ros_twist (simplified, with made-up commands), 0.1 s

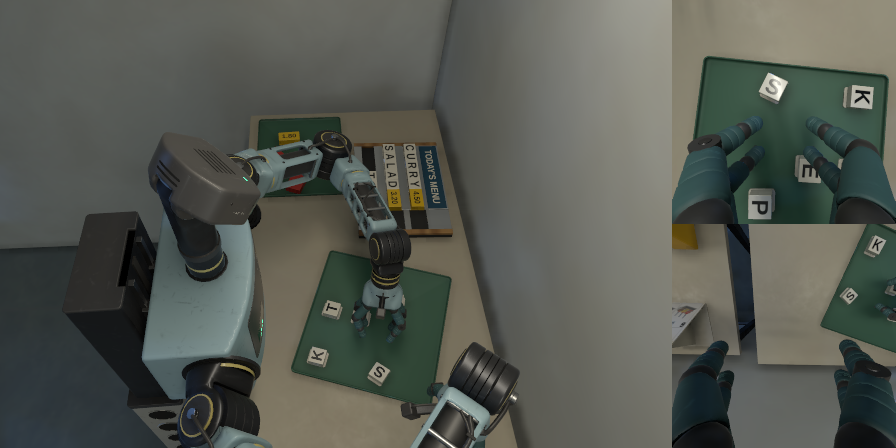R 427 -262 302, 0 0 -100, 0 100 0, 112, tips 19 -66 131, 19 66 131, -19 66 131, -19 -66 131. L 362 25 80, -10 -35 -93, -97 25 1, 44, tips 19 30 131, 19 -30 131, -19 -30 131, -19 30 131. Base. Camera 225 -491 1162, 5 60 -80, 100 -8 0

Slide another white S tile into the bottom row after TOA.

right_twist: {linear: {x: 0.000, y: 0.000, z: 0.000}, angular: {x: 0.00, y: 0.00, z: 0.00}}
right_gripper: {position: 0.112}
right_thumb: {thumb_x: 0.000, thumb_y: 0.000, thumb_z: 0.000}
right_index: {index_x: 0.000, index_y: 0.000, index_z: 0.000}
right_middle: {middle_x: 0.000, middle_y: 0.000, middle_z: 0.000}
right_ring: {ring_x: 0.000, ring_y: 0.000, ring_z: 0.000}
left_twist: {linear: {x: -0.026, y: -0.174, z: -0.026}, angular: {x: 0.02, y: 0.02, z: -0.89}}
left_gripper: {position: 0.044}
left_thumb: {thumb_x: 0.000, thumb_y: 0.000, thumb_z: 0.000}
left_index: {index_x: 0.000, index_y: 0.000, index_z: 0.000}
left_middle: {middle_x: 0.000, middle_y: 0.000, middle_z: 0.000}
left_ring: {ring_x: 0.000, ring_y: 0.000, ring_z: 0.000}
cmd_vel: {linear: {x: 0.000, y: 0.000}, angular: {z: 0.00}}
